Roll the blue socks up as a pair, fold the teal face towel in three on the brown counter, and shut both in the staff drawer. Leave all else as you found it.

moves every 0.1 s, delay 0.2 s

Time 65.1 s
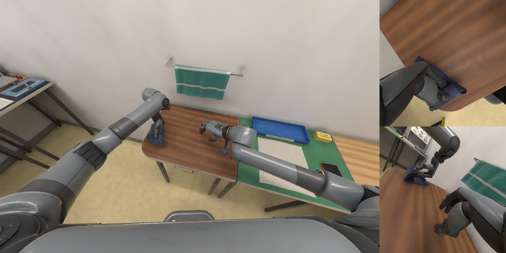C551 R522636345479595523436469570039t517519624i526575625m506575625r485575621e615589260 L455645353486559421489419442004t514468624i524449625m506447624r487451622e423590297 E498552

L507510522509500499500
L507509522512500499500t508455478i498525487m500512494
L505504515508500499500t506465486i499516492m500506496r500497500
L502498508t504487495i500499498m500495499r499493499
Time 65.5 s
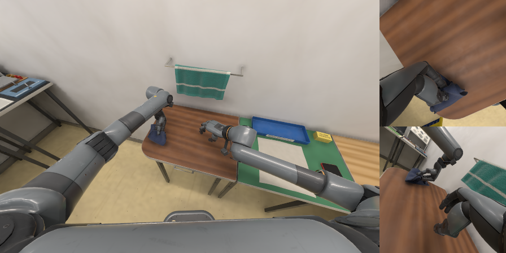C551 R522636345479595523436469570039t517519624i526575625m506575625r485575621e615589259 L458649362488564424490423437004t514468624i524450625m506447624r487451622e429588300 E498552

L502496505501500500500t503503499i501487500m500488500r498481501
L502495504501500500500t503495499i500496499m500499500r500496499
L501493504503501499500t502501500i501494499m500498500r499494499
L501491503505503499500t501506500i501491499m500494500r500495499
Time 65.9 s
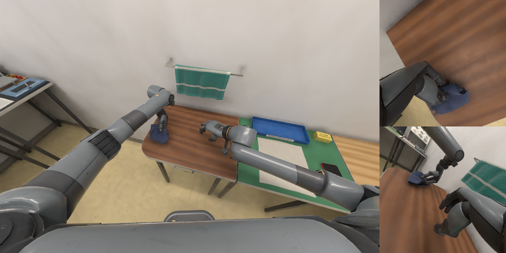C551 R522636345479595523436469570039t517519624i526575625m506575625r485575621e615588259 L460648366488568428490427433012t516468623i525441625m506438625r486439622e430586301 E498552

L501490502508505498500t501510500i501487499m500489500r499491500
L501488501511506497500t500510500i501490500m500491500
L500486499514507497500t500504500i500497501m500497500
L499486496515506496500t499503500i500500501m500499500r500497500
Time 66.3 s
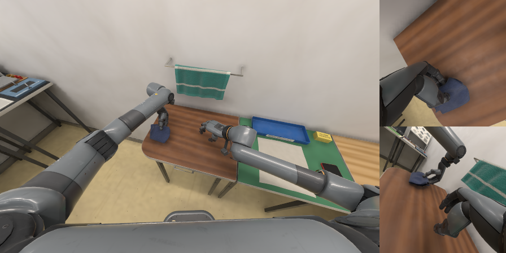C551 R522636345479595523436469570039t517519624i526575625m506575625r485575621e615588259 L460645368486575435484434426027t518474624i526431624m506431625r486432621e424588298 E498552

L498488493516505495500t499506500i500495500m500494500r499492500
L497491491516504495500t499507500
L497493488516502495500t500505500e471509471
L496495486517501495500i500498500
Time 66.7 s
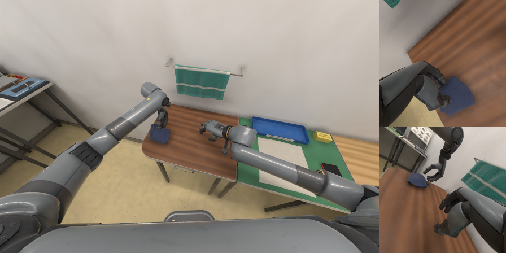C551 R522636345479595523436469570039t517519624i526575625m506575625r485575621e615588260 L459639366486589457474455415037t517480624i526427625m506427625r485426621e412593288 E498552

L496496485517500495500
L495497484517500494500
L495497484517500494500
L495497485517500494500
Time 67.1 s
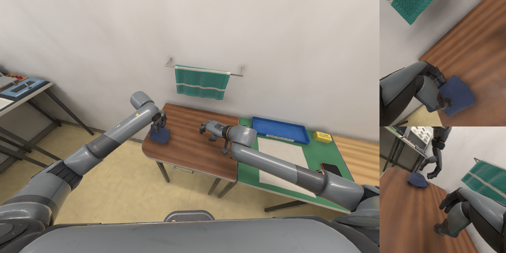C551 R522636345479595523436469570039t517519624i526575625m506575625r485575621e615589260 L458637361493598482471481406044t517483624i526423624m506423625r485423621e400598272 E498552

L495497485517500494500
L496498486515500495500
L498499491509500497500
L499500497
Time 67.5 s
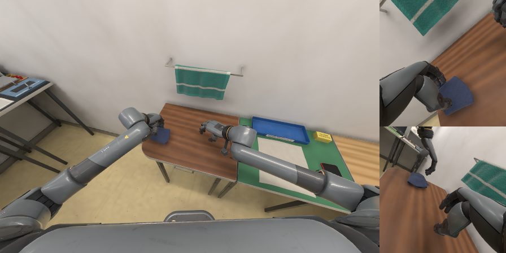C551 R522636345479595523436469570039t517519624i526575625m506575625r485575621e615589260 L456636355502600508470508405044t517483624i526423624m506423625r485423621e394601254 E498552

hold
hold
hold
hold
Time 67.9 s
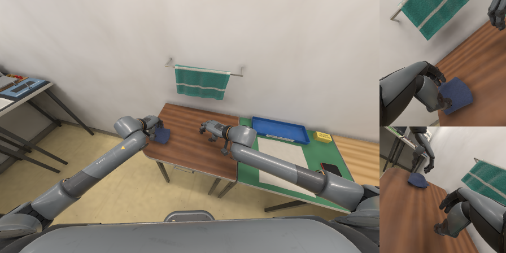C551 R522637345479595523436469570039t517519624i526575625m506575625r485575621e615589259 L456636354504599513470514406044t517483624i526423624m506423625r485423621e394601252 E498552

L495513496507497498500t500505500i500495500m500495500r500495500
L490525492513494497500
L490529490512494497500
R500499499 L493527492509496497500i500499500
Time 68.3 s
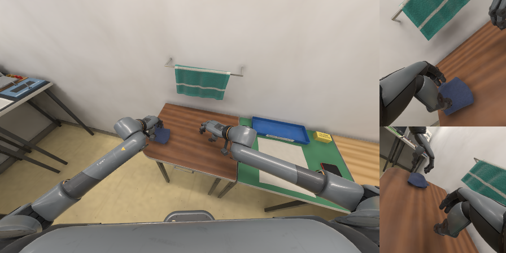C551 R522637345479595523436469570039t517519624i526575625m506575625r485575621e615589259 L454639353505598520473520406048t517485624i526421624m506421625r485421621e396605243 E498552

L496526496506497498500
L499523499t500496500i500503500m500503500r500503500
L500514501t500494500i500505500m500505500r500505500
L500505502m500505500r500505500
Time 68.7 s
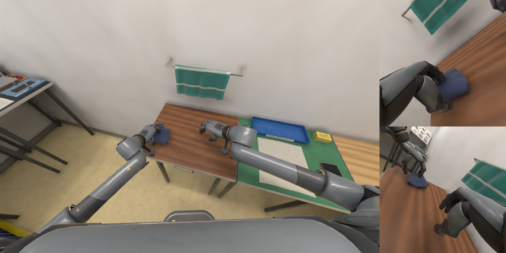C551 R522636345479595523436469570039t517519624i526575625m506575625r485575621e615588260 L452651351507595532480532408053t517488624i527419624m506418625r484418621e403611234 E498552

L500503502t500496500i500505500m500506500r500505500
L501503503t500496500i500505500m500506500r500506500
L501503503m500506500r500506500
L500503502499500501500t500497500i500504500m500506500r501506500
